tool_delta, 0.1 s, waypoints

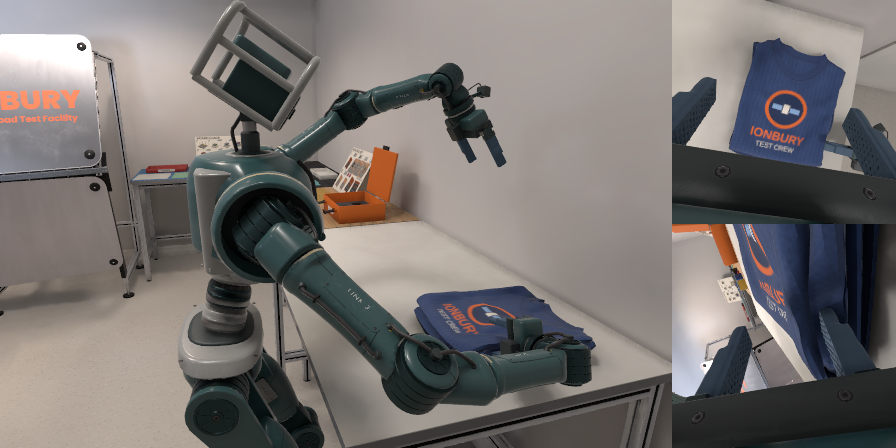R 341 493 807, -21 34 92, 7 94 -33, 60. L 354 142 1026, 52 85 8, 25 -6 -97, 110. Base. Camera 581, 0 28 96, 100 1 0

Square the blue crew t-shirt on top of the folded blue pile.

R500499503500500500500 L500500500 B500499500
